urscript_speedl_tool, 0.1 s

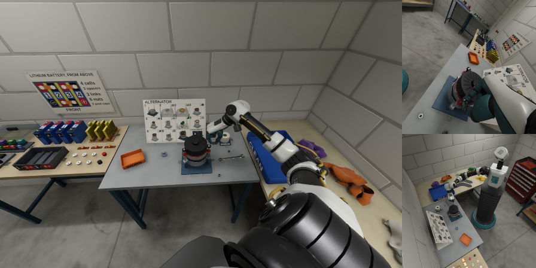R 64 529 532, 0 100 0, -100 0 7, 1, tips 15 35 124, 16 58 126, 7 45 63, -10 42 56, -22 42 51. Base. Head -37 41. Camera 733, 0 66 75, 100 0 0

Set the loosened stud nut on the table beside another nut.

speedl(in_tool([0.048, -0.091, 0.151, 0.00, -0.01, -0.58]), a=5)
rq_move(254)
set_thumb([0.000, 0.000, 0.000])
set_index([0.000, 0.000, 0.000])
set_middle([0.000, 0.000, 0.000])
set_ring([0.000, 0.000, 0.000])
set_little([0.000, 0.000, 0.000])
set_base([0.000, 0.000, 0.00])
set_head([0.00, 0.00])
